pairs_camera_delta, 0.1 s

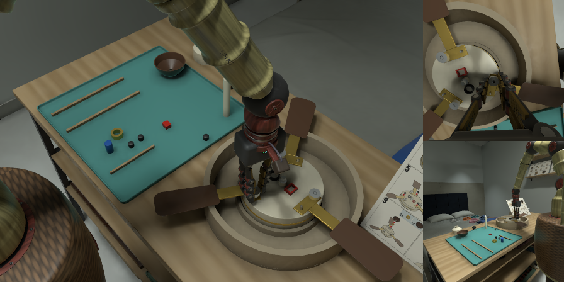R 97 104 940, 1 67 74, -90 33 -29, 23. Base. Camera 868, -1 -67 -74

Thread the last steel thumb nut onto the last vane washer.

position x=+0 y=+2 z=+1 rotation rx=+0.3 ry=+21.1 rz=+23.4 grip=-23 | base forward=+0 left=+0 turn_left=+0.0
